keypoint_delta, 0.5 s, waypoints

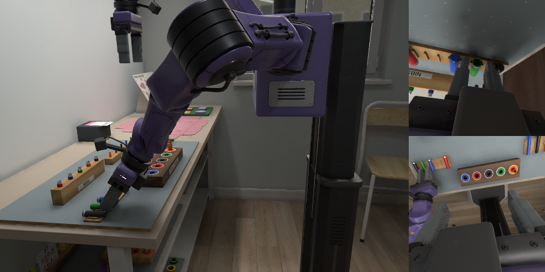R -213 6 899, 0 100 0, 13 0 99, 94. L -245 346 664, -57 82 4, -6 0 -100, 26. Base. Camera 1183, -1 26 96, 100 3 0

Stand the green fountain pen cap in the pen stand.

R500500500 L500501500502498527499499475 B500500500
